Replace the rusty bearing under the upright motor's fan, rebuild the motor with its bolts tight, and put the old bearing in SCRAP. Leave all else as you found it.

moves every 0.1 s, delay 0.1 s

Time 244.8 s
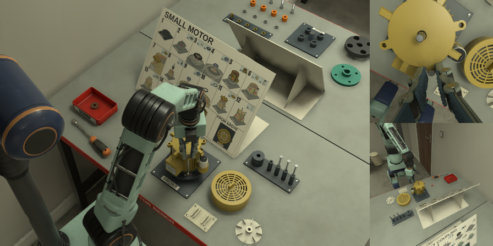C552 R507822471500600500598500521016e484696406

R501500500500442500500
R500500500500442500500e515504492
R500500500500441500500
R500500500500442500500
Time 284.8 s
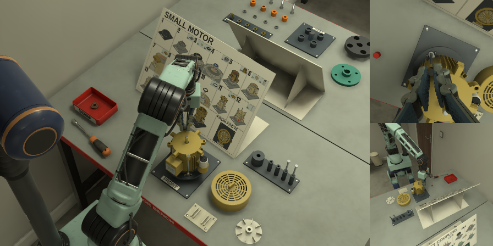C552 R504823500499600499599500487009e489707426

R500500501500558499500
R500500501500558500500
R500500501500559500500
R500500501500559500500
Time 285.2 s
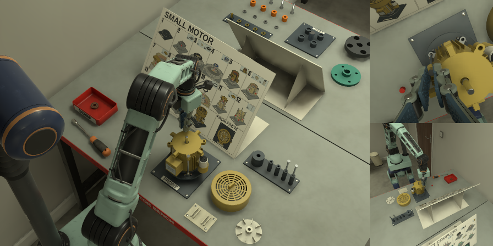C552 R504823500500600499554500416009e482705428

R500500501500558499500
R500500501500557499500
R500500501501558499500
R500500501501557499500
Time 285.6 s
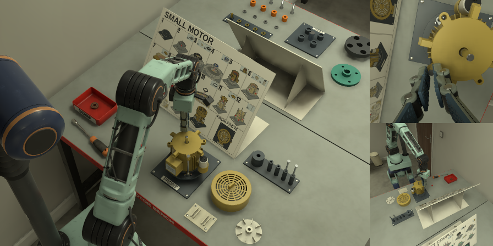C552 R504823500500600499459499409009e475705431

R500500501500557500500
R500500501500559500500
R500500501500554500510
R500499501500534499507
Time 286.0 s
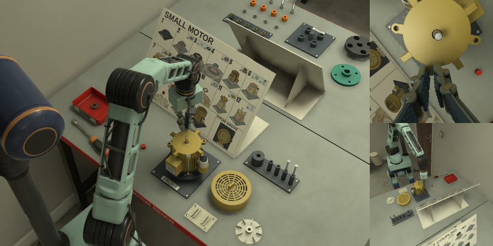C552 R504822500500600500404500471009e469705433

R500499501500512499500
hold
R501501499500500500500
hold
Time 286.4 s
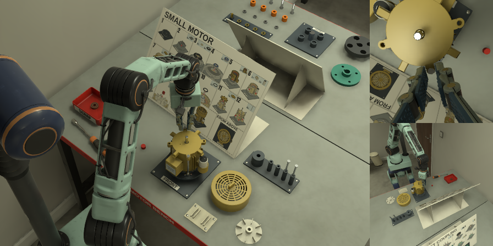C552 R504822500501600500400501491016e468705434

hold
hold
R499500500500476500500
R499500500500451500500
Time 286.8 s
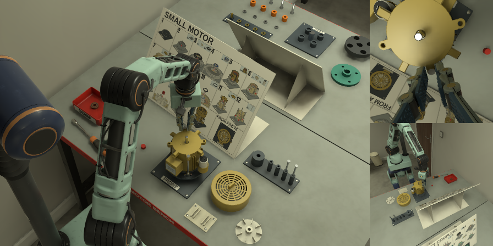C552 R504822500501600500401501487016e468705434

R500500500500442500500e517498493
R501500500500442500500
R501500500500443500500
R499500500499442500500
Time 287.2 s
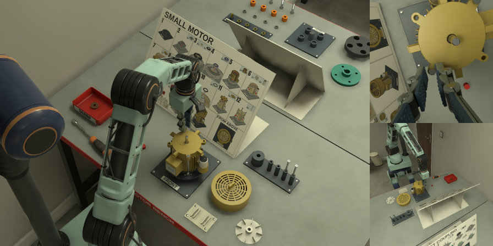C552 R504822500500600500454500411016e475705431

R499500500499441500500
R500500500500441501500
R501500499500442501500
R501500499500443500500
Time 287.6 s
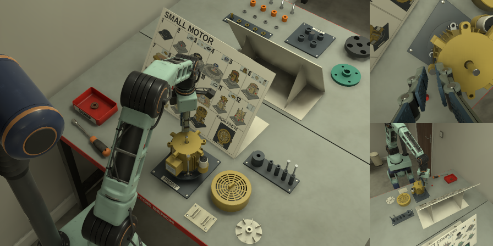C552 R504822500500600500538500407016e481705428

R500500500500441500500
R500500500500441500500
R500500500500441500500
R500501500500442500500
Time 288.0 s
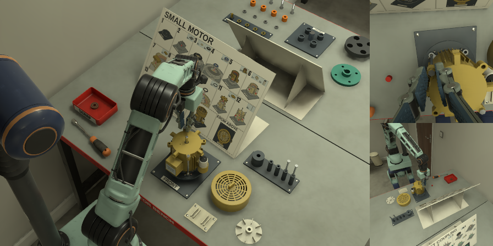C552 R504822500500600500592500460016e485706427

R500501501500443500500e518505495
R500500500499441500500
R500500500500442500500
R500500500500442500500
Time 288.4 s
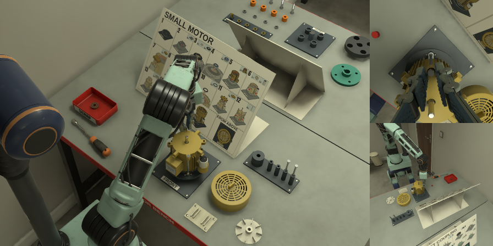C552 R504823500500600499590500544016e492707424

R500500500500442500500
R500500500500443500500
R500501500500441500500
R500500500500442500500
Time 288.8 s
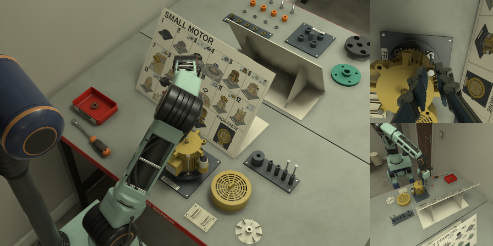C552 R504823500500600500524500597016e499710422

R500500500499442500500e521512495
R500500500499446500484
R500501500500466500500
R500500500
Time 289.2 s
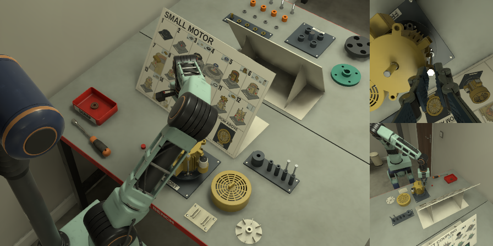C552 R504823500500600499447501585010e507714420

hold
hold
hold
hold
hold
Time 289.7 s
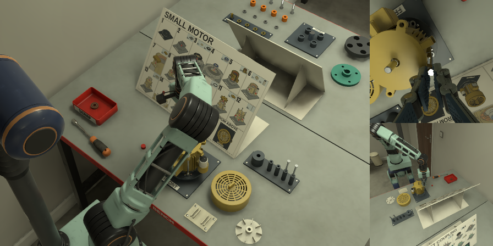C552 R504823500500600500443500582009e508715420

R499500501500524500500
R500500501500548500500
R500500501501558500500
R499500501501557500500
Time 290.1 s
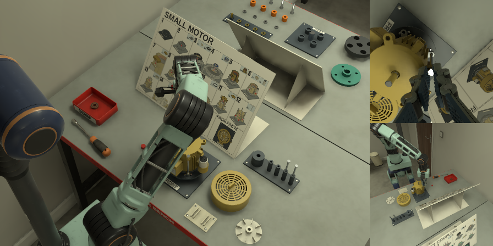C552 R504823500500600499486501599009e504713421

R499500501500557500500
R499500501500558500500
R499500501500558500500
R500500501500558500500
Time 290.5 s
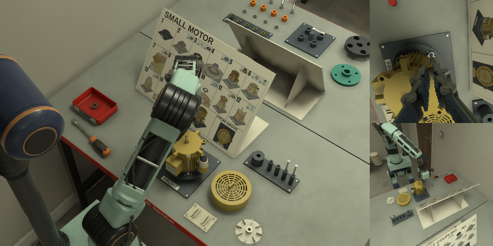C552 R504823500500600499565501576009e497709423

R500500501500558500500
R500500501500558499500
R500500502500559499500
R500500502500559500500
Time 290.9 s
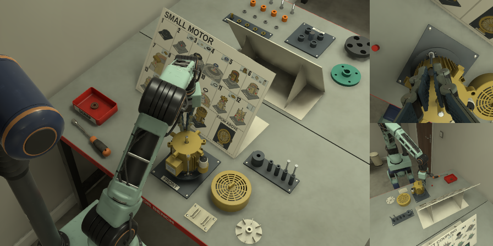C552 R504823500500600499600500499009e490707425

R500500501501558500500e488498503
R500500501501558499500
R500500501500558499500
R500500501500559500500
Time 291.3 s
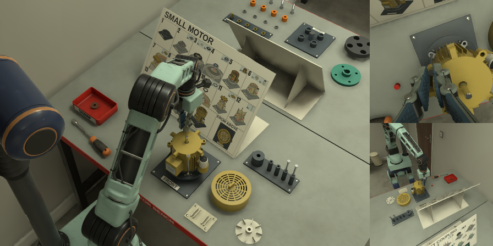C552 R504823500500600499556500417009e482706428

R500500501500559500500
R500500501500558499500
R500500501500558499500
R500500501501557499500
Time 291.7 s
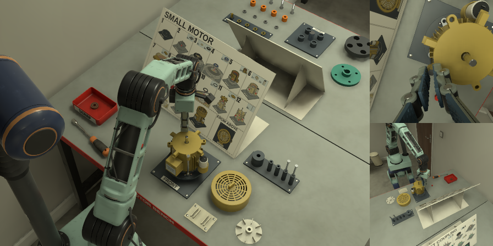C552 R504823500500600499484499401009e478705430

R501500501501559499500
R501500501500555500500
R500500501500535500500
hold
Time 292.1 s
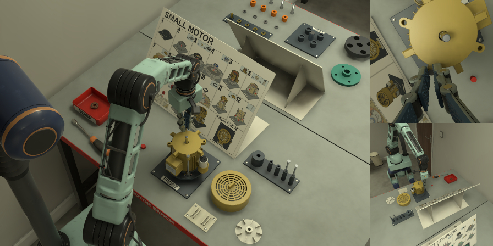C552 R504823500500600499417500445009e472705432

hold
R500500500500501500500
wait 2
R500500500500500500511
hold
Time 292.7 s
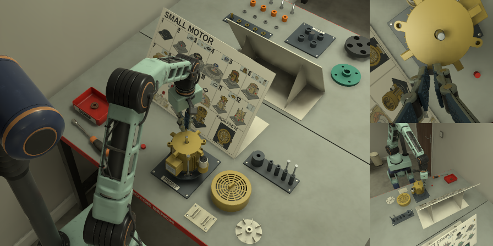C552 R504823500500600500416500446010e471705432

hold
hold
R500499500
R500494500
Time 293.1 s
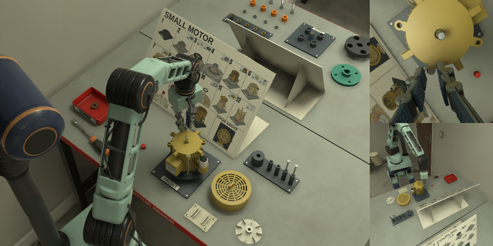C552 R504822500500600500415500447020e471705432

R500487500
R500480500
R504477499
R522478493500498500500
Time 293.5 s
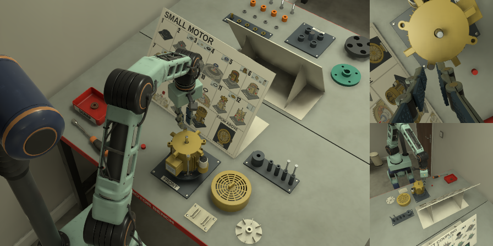C552 R504816500500600500415500447020e471704430

R543483486500496500500
R557490481500495500500
R560496481500494500500
R562499481500494500500
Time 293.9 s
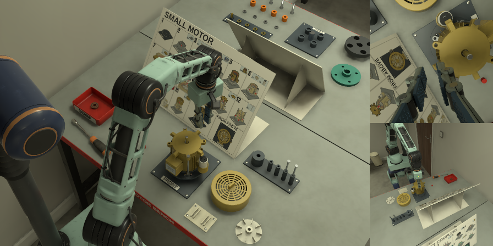C552 R523810494500600500419500441020e476703427

R560500482500495500500e531511500
R561500480500495500500
R562500480500495500500
R561501481500495499500
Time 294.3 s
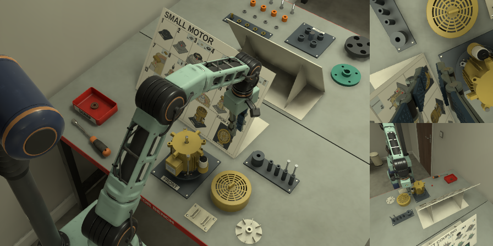C552 R553809484499600500425500434020e493710427

R560502482500495499500
R560504481500495499500
R559510481500494499500
R553523483500494499500
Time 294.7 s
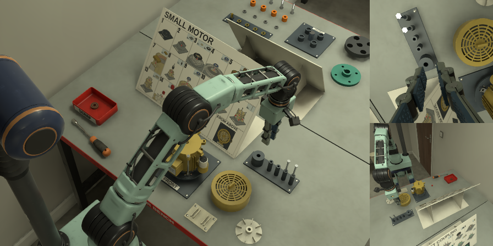C552 R576811477500600500429500429020e504717427

R544535487500494499500
R528540492500495499500
R513536496500496499500
R503519500
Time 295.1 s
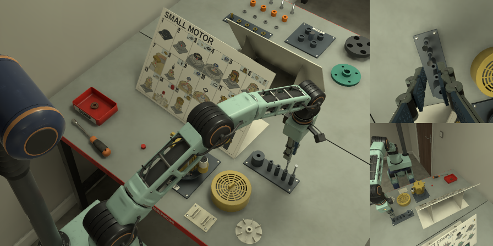C552 R592826472499600499436499424020e518732428

R500506500
hold
hold
R500505501
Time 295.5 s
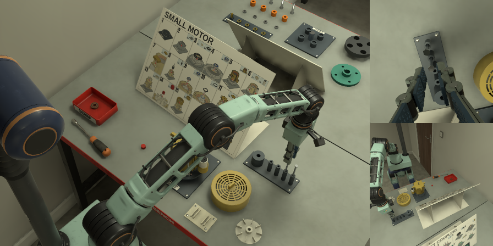C552 R592829472500600499436500423020e519734428

R500509501
R500511500
R500510500
R500506500
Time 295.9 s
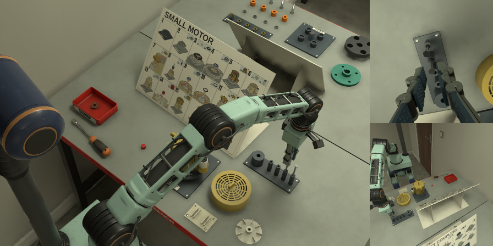C552 R592833472500600499436500423020e520735429

hold
hold
R500500500501500500480
hold
R500500500500500500500
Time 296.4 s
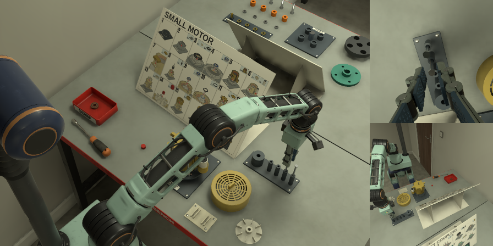C552 R592833472500600500436500423017e520735429

hold
hold
hold
hold
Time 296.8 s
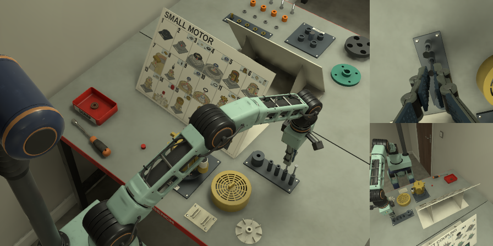C552 R592833472500600500436500423009e520735429

hold
R500486500
R500473500
R499463500
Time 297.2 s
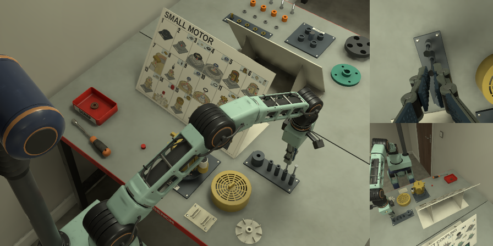C552 R592829472501600500436500423009e519734429

R499462500500496500500
R500456500500476500500
R499453500499456501500
R497453500499446501500
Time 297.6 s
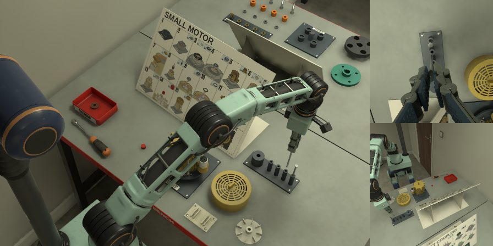C552 R592811472501600500457500410009e517729426

R493457501500444501500
R487461503500443501500
R482467503500443500500
R476473505499443500500
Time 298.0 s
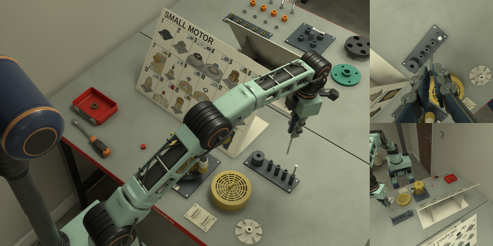C552 R587792473500600500547500412009e515722421

R470478506499442500500
R464484508499442501500
R460490508500444501500
R455495509500443501500
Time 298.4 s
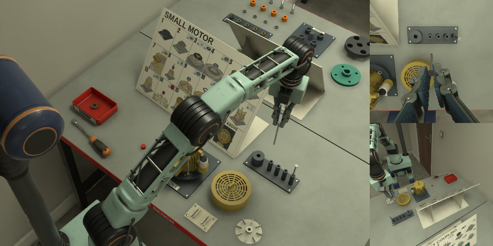C552 R574785476500600500595500468009e509715418

R451497509500442500500
R449499511500443500500e482481485
R449500510499443501500
R450500509499443501500
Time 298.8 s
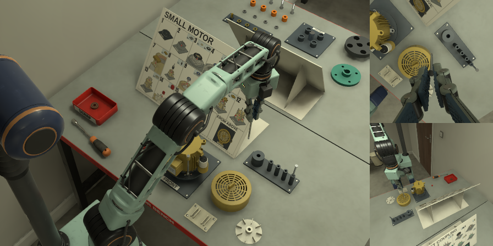C552 R553784480501600500586499551009e499705411

R450500510500443501500
R450501510500443501500
R454503510499445501500
R459507509499446501500
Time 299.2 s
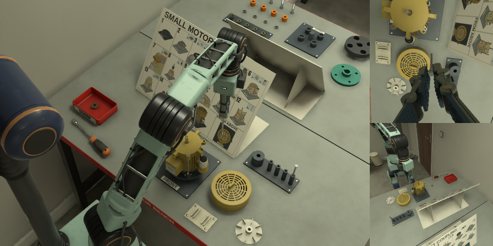C552 R532784484500600500519500598009e492700406

R467509507500453501500
R482506504501472501500
R494502501
R500500500500499500500
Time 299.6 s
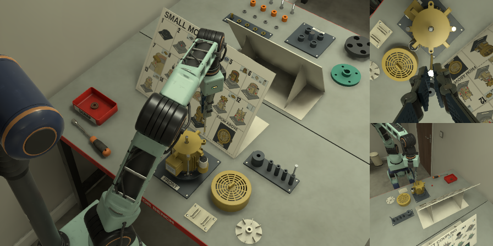C552 R520787487500600500465500594009e490698405

hold
hold
R500508499
R501516498
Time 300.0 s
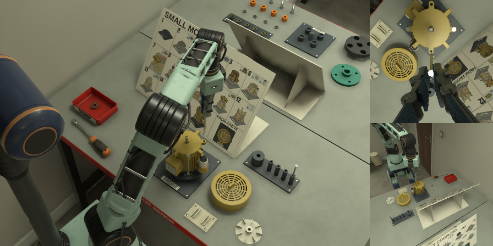C552 R520788487500600500465500594009e490698405

R501519499
R500517499
R500514500
R500510500
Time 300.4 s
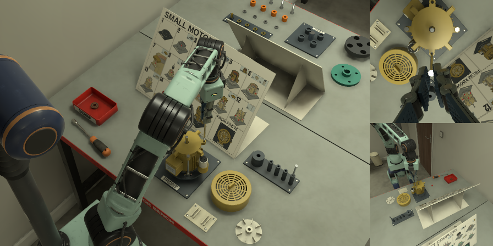C552 R521795486500600500465500594009e492699406

R500505500
hold
R499500500
hold
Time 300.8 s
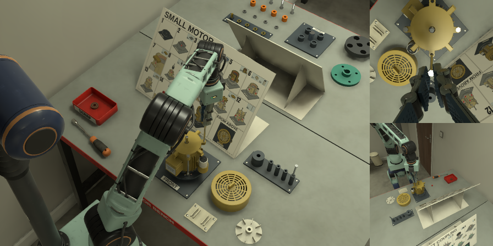C552 R520797486500600500465500594009e492700406

R500500500
hold
R500505500500497501500
R500516500500493501500
R500525500500490500500
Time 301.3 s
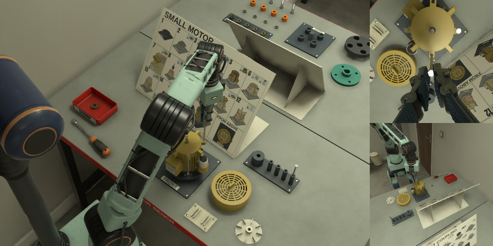C552 R520798486499600500462500593009e493700407

R500528501500488500500
R500528501500488500500
R500529500499488500500
R500528500500488499500
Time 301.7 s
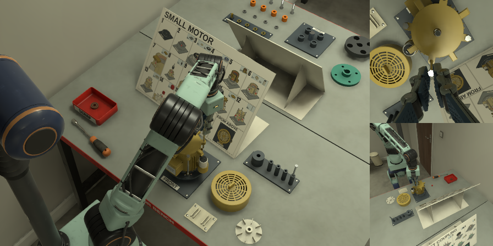C552 R521811487499600499447500585009e498703409

R500525500500489500500
R500519500500492500500
R501512500
R500507500
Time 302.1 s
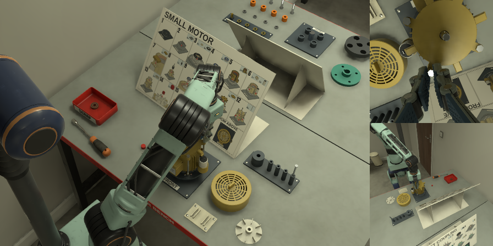C552 R521821487500600499436501576009e502707412

R500505500
R500504500
hold
hold
R500502500500523500500
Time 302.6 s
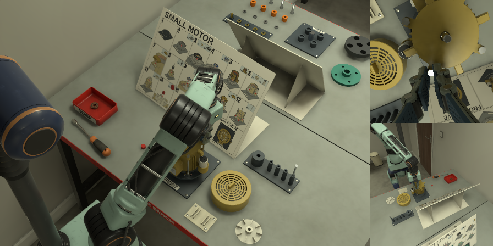C552 R521822486500600499436501577009e503708412

R500502500501546500500
R500502500500556499500
R500502501500556499500
R500502501500558500500
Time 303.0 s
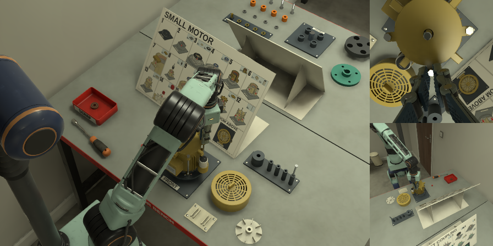C552 R521822486500600499495501600009e497705415

R500502501500557500500
R500502501500558499500
R500502501500558499500
R500502501501558500500
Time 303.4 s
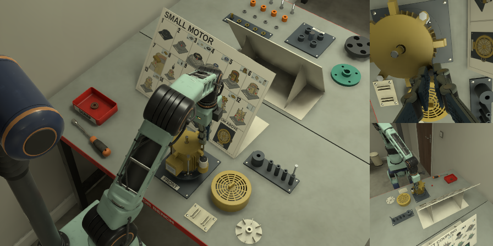C552 R521822486500600499563501578009e493704418

R500502501501558500500
R500502501500558500500
R500502501500557500500
R500502501500557500500
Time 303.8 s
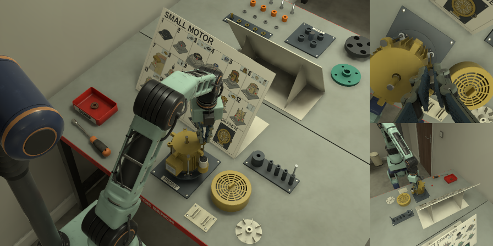C552 R520822486499600500600501504009e488703420

R500502501500557500500
R500502501500558500500
R500502501500557500500
R500502501500558500500
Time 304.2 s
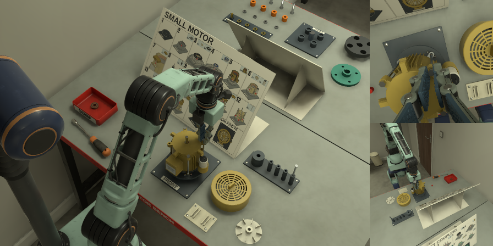C552 R520822486500600500561500421009e481703424

R501502501500557500500
R501502501500558500500
R501502501500558500500
R500502501500557500500
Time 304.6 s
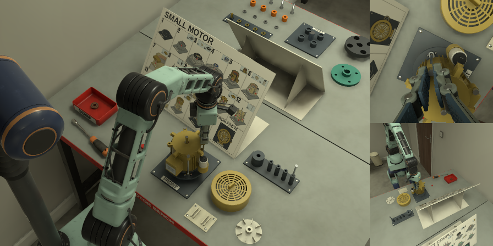C552 R520822487500600500482500402009e477703427

R500502501500557499500
R500502501500558499500
R501502501500557500500
R500502501500557500500
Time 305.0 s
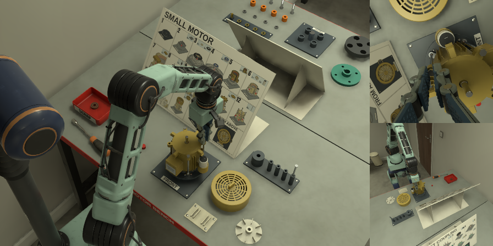C552 R520822487501600500421501439009e473704429

R500502501500554500510
R500502501500534500507
hold
hold
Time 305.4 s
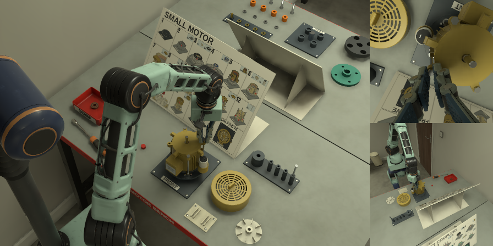C552 R520822487501600500400501507009e469705433

hold
hold
hold
hold
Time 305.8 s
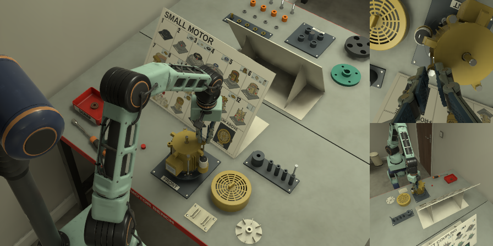C552 R521822487501600500400501507016e469705433

hold
hold
R499501500500476500500
R499501500500452500500
R501501499500442500500
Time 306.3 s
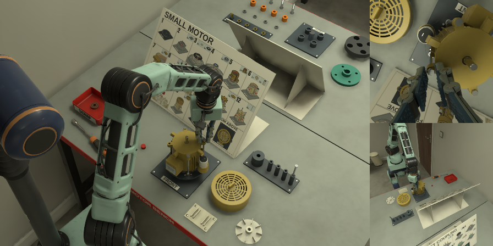C552 R520822487501600500401501484016e469705432

R501501500500441500500
R500501500500441500500
R500501500500442500500
R501500500500442500500
